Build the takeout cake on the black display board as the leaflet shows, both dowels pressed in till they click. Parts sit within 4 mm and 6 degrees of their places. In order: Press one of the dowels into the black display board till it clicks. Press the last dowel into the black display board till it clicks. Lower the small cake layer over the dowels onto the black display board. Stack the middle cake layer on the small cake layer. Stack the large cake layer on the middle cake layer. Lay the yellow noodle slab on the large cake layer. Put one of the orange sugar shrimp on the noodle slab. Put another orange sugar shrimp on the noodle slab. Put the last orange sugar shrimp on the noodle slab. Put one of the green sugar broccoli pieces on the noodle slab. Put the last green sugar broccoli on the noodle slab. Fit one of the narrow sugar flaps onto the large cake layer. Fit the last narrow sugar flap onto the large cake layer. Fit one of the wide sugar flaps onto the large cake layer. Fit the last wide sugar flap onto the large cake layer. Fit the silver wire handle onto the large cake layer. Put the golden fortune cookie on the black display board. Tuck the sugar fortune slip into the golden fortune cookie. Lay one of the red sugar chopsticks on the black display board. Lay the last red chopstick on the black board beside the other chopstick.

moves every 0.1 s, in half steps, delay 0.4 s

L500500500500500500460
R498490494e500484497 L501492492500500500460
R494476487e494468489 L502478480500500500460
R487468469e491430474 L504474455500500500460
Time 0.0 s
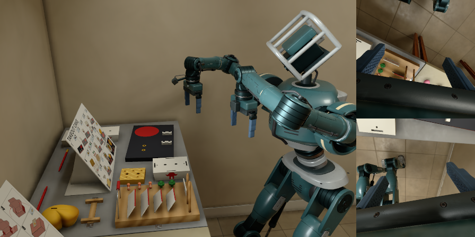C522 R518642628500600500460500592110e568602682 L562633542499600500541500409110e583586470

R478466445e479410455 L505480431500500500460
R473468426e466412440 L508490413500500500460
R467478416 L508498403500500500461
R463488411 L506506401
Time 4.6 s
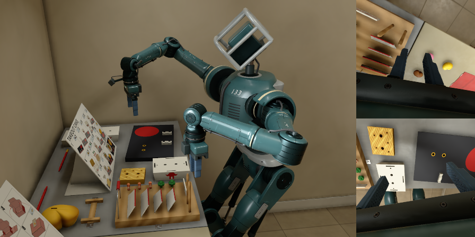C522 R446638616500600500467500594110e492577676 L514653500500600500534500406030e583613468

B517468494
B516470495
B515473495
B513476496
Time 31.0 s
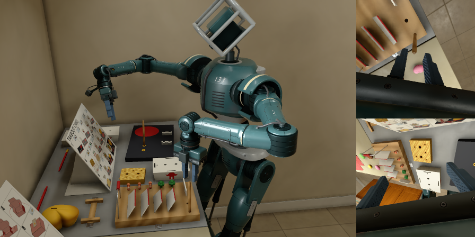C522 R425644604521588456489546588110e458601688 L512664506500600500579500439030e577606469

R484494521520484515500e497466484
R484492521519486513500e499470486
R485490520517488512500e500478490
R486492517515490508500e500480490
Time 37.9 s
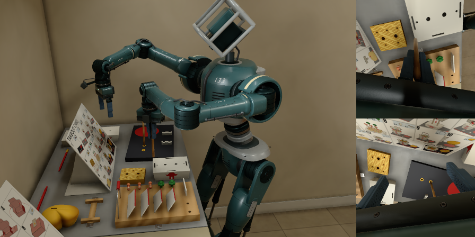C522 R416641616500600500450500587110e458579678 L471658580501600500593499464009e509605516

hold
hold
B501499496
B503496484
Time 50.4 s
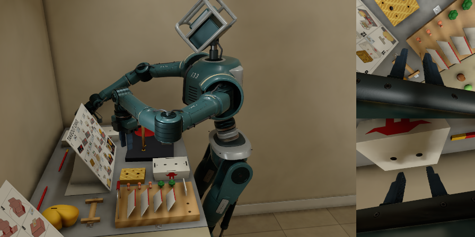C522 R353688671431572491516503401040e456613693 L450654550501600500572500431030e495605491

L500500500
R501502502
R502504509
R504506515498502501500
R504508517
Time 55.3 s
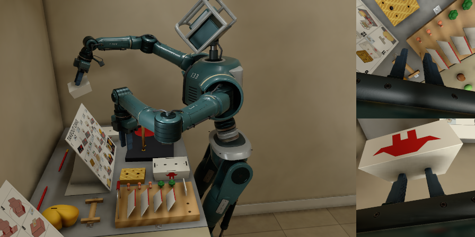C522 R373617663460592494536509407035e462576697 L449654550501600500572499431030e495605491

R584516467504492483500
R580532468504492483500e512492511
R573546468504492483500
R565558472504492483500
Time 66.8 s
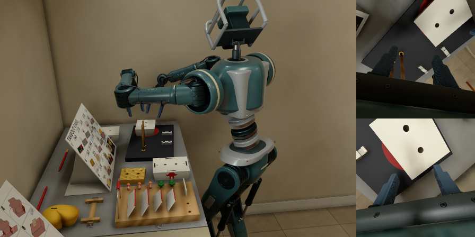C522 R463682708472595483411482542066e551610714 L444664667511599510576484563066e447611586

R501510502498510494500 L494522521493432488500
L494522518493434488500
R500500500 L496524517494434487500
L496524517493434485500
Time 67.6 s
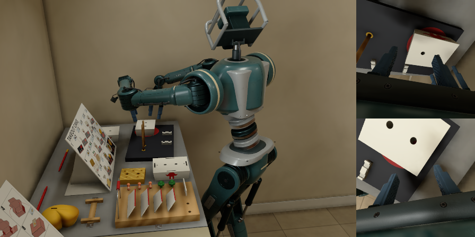C522 R464686709481596480428500570066e546612710 L441674675516597516483487598066e450617593

L503534510495464491500
L505530509497478497500
L502518506499490498500
hold
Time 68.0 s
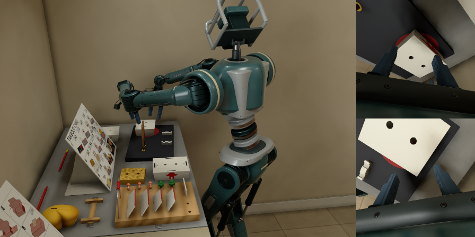C522 R464686709481596480428500570066e546612710 L441681679519597518440497580066e452620597

hold
hold
R499510498 L498506491
R497518497 L496512485
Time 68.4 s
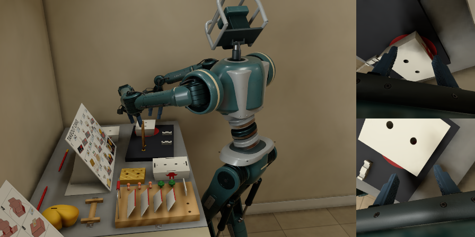C522 R464686709481596480428500570066e546612710 L442686680519596519429501570066e453623599

R496522495 L494512484
R496520495 L498510488501500502500
R496522495 L502518496
R496522495 L504526502
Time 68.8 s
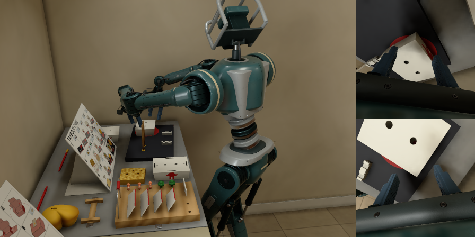C522 R464687709481596480428500570066e546613709 L442687679519596519429501570066e453623599

R496522495 L505530506
R495520497 L505530506
R495516497 L507526505
R497514497 L504522505
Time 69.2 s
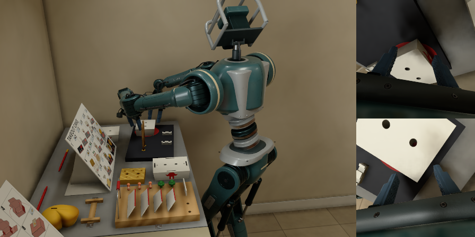C522 R463692708481596480428500570066e544616707 L441690677518596519429500570066e452625596

L503512503
R500504500 L501504502
hold
hold
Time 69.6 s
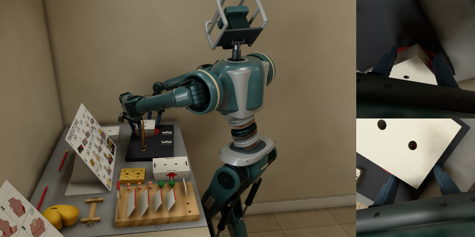C522 R462696707481596480428500570066e543619705 L442696679518596519429500570066e454628598

R500498500501500502497 L500500500500500500497
R500498500501500502496 L500500500500500500496
R500500500500500500500
R500502500499500498497 L500498500500500500497
hold
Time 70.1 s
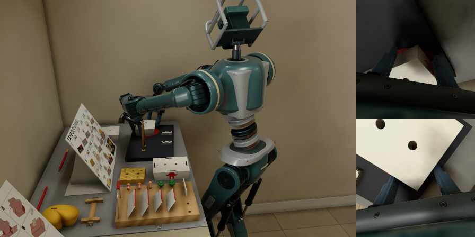C522 R462697707481596480428500570066e542620704 L443697679518596519429500570066e455628599

R500500500500500500497 L500500500500500500497
hold
R500498500500500500497 L500500500500500500497
hold
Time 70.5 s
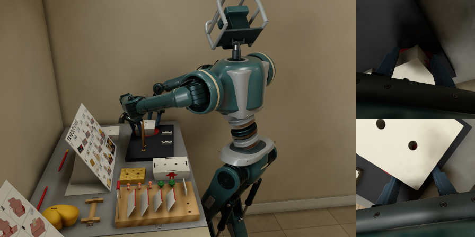C522 R462697707481596481428500570059e542620704 L443697679518596519429500570059e455628598

R498500501500500500497 L500500500500500500497
hold
R499500498 L501500502502500499497
R499500498500500500497
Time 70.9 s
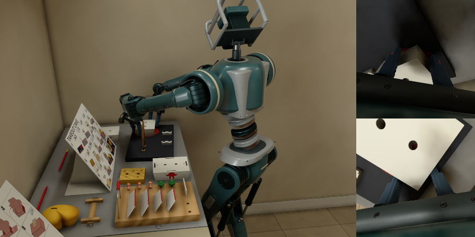C522 R462697707482596480428500569053e542620704 L443697679518596519429500570053e455628598

hold
L503500503500500500500
L503500503500500500497
L503500503500500500496
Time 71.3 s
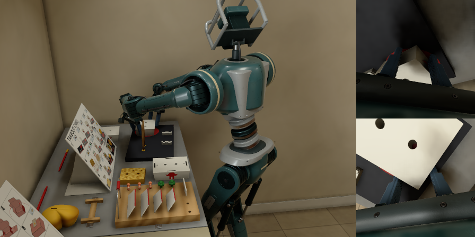C522 R462697707482596481428500570050e542620704 L442697679518596519429500570049e455628598

L503498503502500499509
R497500497500500503497 L503498503502500499497
R499500496500500503496
R499498496500500500509
R499498496499500498497
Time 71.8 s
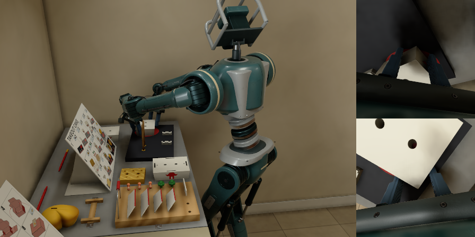C522 R462697708482596481428500570048e542620704 L442698678518597519429500570046e455628598

hold
hold
R496492495 L504490505
R496484495 L504484505
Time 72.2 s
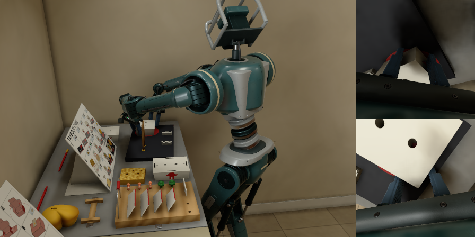C522 R463697708481596481428500570046e543619705 L442698678518596519428500570044e455628598

R498480494 L504480505502500499497
R498484494 L505482503502500499496
R498490494 L505488503502500499509
R498494494 L504494505502502499497
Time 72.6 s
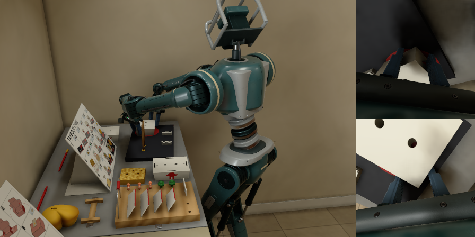C522 R463696708482597481428500570044e542619704 L442697678518596519428500570044e455628598

L504496505502502499496
L504498505502500499509
L504498505502500499497
hold
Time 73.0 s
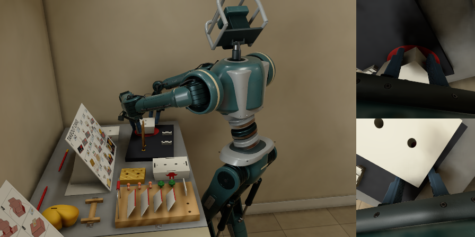C522 R463694708482597481428500570043e543617705 L442694678518597519428500570042e454627598

hold
R496498493498498501497 L505496503502500499496e494486499
R496498493498498501496 L505496503502500499509e493476501
R496496493498500501509 L504496505503500500497e493470504
R496496493500500503497 Le494466508
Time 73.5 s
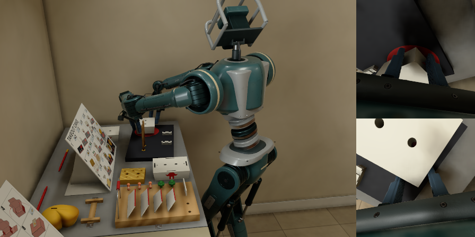C522 R463693708482597481428500570043e543617706 L442694678518597518429500570041e454627598

R496498493 L504496505502500499496e495464509
L505496506502500499509e497466513
R498498494498500501496 L505496506502500499497e499470511
R496498493498500501509 L504496505e500476510
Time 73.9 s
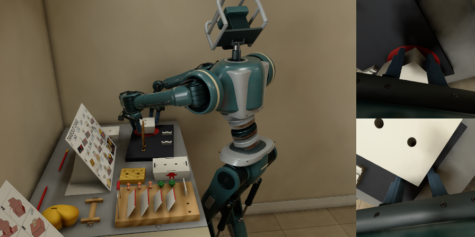C522 R463693708482597482428500570042e543617706 L442694678518597518428500570039e453623598

R496498493 L504498505502500499509e501488504
L504496505502502499509e501498502
Le501498502
hold
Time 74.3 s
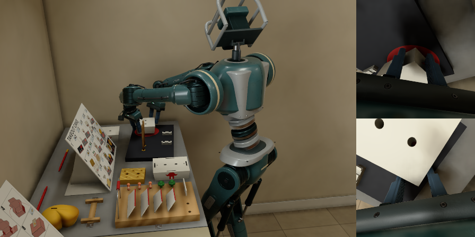C522 R463693708482597482428499570040e543617706 L442694678518597518428500570037e452616600

hold
hold
hold
Re496490498
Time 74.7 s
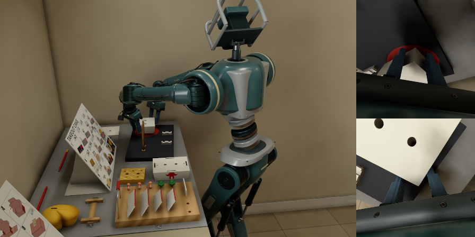C522 R463693708482597482428499570040e543617706 L442694678518597518429500570037e452614601

Re492482496
R496498493e491480495
Re489480493
hold
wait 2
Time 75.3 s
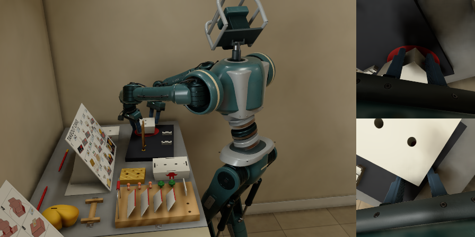C522 R463693708482597482428499570040e543615706 L442694678518597518429500570038e452614601

R498476491 L505476503
R498452488 L506452501
R497428481 L505428493
R498416473 L506414485
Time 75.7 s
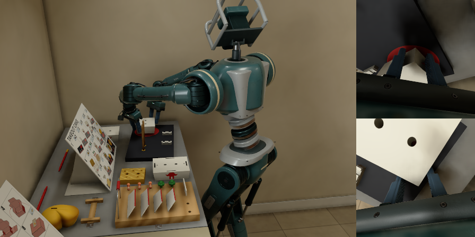C522 R463693708482597482428499570040e541613705 L442694678518597518429500570037e452614601

R499410464e509430508 L505410475
R499414454 L508414465
R500422443497500500500 L506420454
R500428435 L504426445
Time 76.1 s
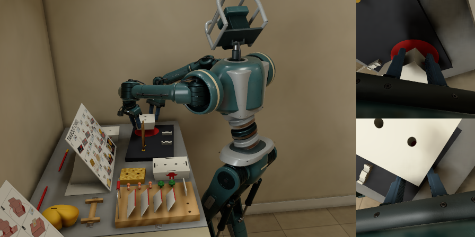C522 R463685707481597482428499570040e543606707 L442686677518597518429500570038e450608598

R501434426 L503434438
R501442419 L505442431
R503452412 L504450424
R502460408 L505460418
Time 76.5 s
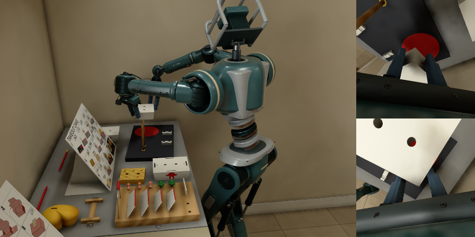C522 R463667699481597482429499570040e545592708 L443668669518597518429500570037e447598587

R502472405 L505472415
R502484405 L505484415
R502502408 L503504419502500499500
R502520415 L503520428
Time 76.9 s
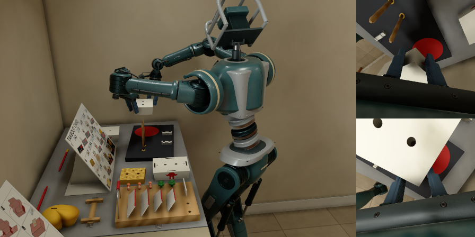C522 R463655683481597482429499570040e545582705 L443656654518597518429500570037e445592570

R503528441 L502528452
R500526466 L504528476
R499516483497498500497 L502516493
R498506491498498501496 L503504500
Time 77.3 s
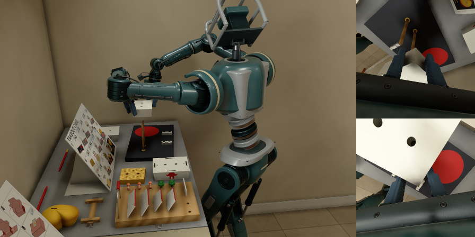C522 R464652664481597482429499570040e542576698 L444653635518597519429500570037e447593551

R498498494497500503509
hold
R498498494498500501497
R498498494498500501509
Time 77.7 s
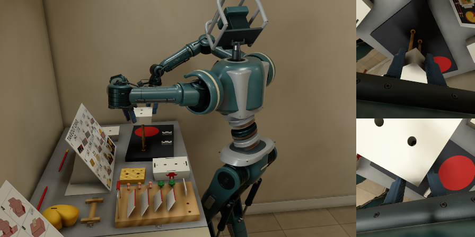C522 R464657657482597482429500570039e539578695 L444658627518597519429500570037e449596544

hold
hold
R501502494498504501500 L502504509502506499500
R503510495498508501500 L500510510502510499500
